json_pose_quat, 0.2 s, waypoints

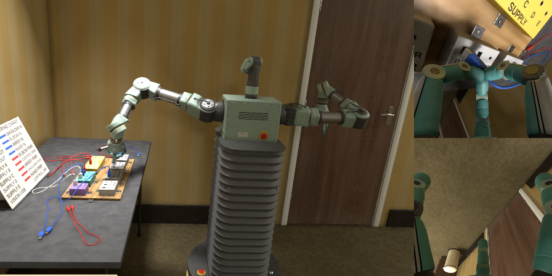R 232 -473 274, 0 0 -100, 100 0 0, 142, tips 0 -82 147, 71 41 147, -71 41 147. L 78 688 94, 53 12 -84, 36 86 35, 1, tips 0 9 133, 6 -3 130, -7 -6 133. Base. Camera -1632 385 719, 96 -10 -27, -8 -99 7
{"right": {"position": [0.232, -0.473, 0.274], "rotation": [0.001, -0.707, -0.708, 0.001], "gripper": 0.142, "thumb": [0.000, -0.082, 0.147], "index": [0.071, 0.041, 0.147], "middle": [-0.071, 0.041, 0.147]}, "left": {"position": [0.078, 0.688, 0.094], "rotation": [0.252, 0.230, 0.931, 0.127], "gripper": 0.001, "thumb": [0.000, 0.009, 0.133], "index": [0.006, -0.003, 0.130], "middle": [-0.007, -0.006, 0.133]}, "base": [0.000, 0.000, 0.000]}

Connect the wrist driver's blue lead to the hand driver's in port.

{"right": {"position": [0.232, -0.474, 0.274]}, "left": {"position": [0.082, 0.685, 0.087], "rotation": [0.252, 0.231, 0.931, 0.128], "gripper": 0.000, "thumb": [0.000, 0.003, 0.129], "index": [0.002, -0.001, 0.127], "middle": [0.001, 0.001, 0.127]}}
